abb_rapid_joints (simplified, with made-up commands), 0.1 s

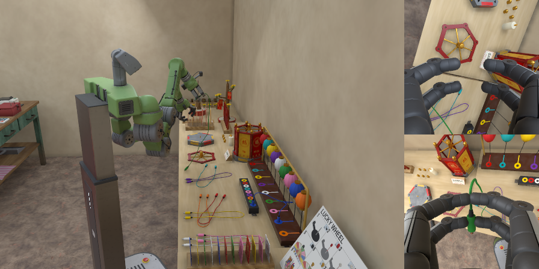R joints -45 40 83 20 94 145 -101, 550 115 498, 63 1 -78, -26 -94 -23, 0, tips 18 -7 131, 18 5 132, -18 11 129, -18 -12 129. L joints 17 4 74 62 126 139 -75, 597 357 298, 49 16 -86, 87 -11 48, 28, tips 18 22 131, 18 -22 131, -18 -22 131, -18 22 131. Torso joints 648. Base. Camera -511 -1654 1019, 48 80 -34, 86 -52 0
T_ROB_R: MoveAbsJ [-44.9,40.5,83.5,20.2,94.4,145.1,-100.8], v10, fine, tool0;
T_ROB_R: g_MoveTo 0.0;
T_ROB_R: Set_thumb [17.9,-6.9,131.2];
T_ROB_R: Set_index [18.4,4.8,131.5];
T_ROB_R: Set_middle [-18.4,10.8,129.4];
T_ROB_R: Set_ring [-18.4,-12.3,129.4];
T_ROB_L: MoveAbsJ [16.9,4.0,73.6,62.2,126.1,139.3,-74.7], v10, fine, tool0;
T_ROB_L: g_MoveTo 28.1;
T_ROB_L: Set_thumb [18.4,22.0,130.6];
T_ROB_L: Set_index [18.4,-22.1,130.9];
T_ROB_L: Set_middle [-18.4,-22.1,130.9];
T_ROB_L: Set_ring [-18.4,22.1,130.9];
Set_torso [648.0];
Set_base [0.0,0.0,0.0];

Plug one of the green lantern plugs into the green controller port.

T_ROB_R: MoveAbsJ [-45.2,46.5,81.3,18.2,93.2,144.6,-100.9], v300, fine, tool0;
T_ROB_R: Set_thumb [18.2,16.4,109.8];
T_ROB_R: Set_index [18.4,-28.9,96.0];
T_ROB_R: Set_middle [-18.4,-20.8,101.6];
T_ROB_R: Set_ring [-18.4,19.7,101.6];
T_ROB_L: MoveAbsJ [17.0,4.0,73.6,62.1,126.1,139.4,-74.7], v10, fine, tool0;
T_ROB_L: g_MoveTo 28.5;
T_ROB_L: Set_thumb [18.4,22.1,131.1];
T_ROB_L: Set_index [18.4,-22.0,131.0];
T_ROB_L: Set_middle [-18.4,-22.0,131.0];
T_ROB_L: Set_ring [-18.4,21.9,131.2];
Set_base [0.1,0.0,0.0];
